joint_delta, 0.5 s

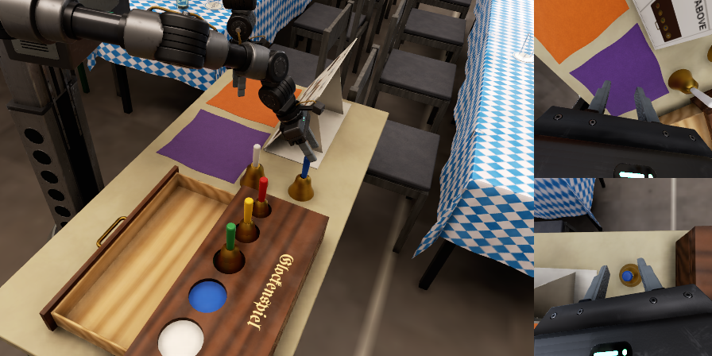R joints 91 4 -124 60 -43 -12 -29, 755 -111 167, 57 1 -82, 1 -100 0, 50. L joints 100 11 -114 100 -67 6 29, 496 91 195, 0 0 -100, 50 -87 0, 43. Torso joints 812. Base. Camera 729 -1029 922, -7 72 -69, 98 18 8

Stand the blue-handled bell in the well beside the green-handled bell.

R434483483434546496471460 B500500500
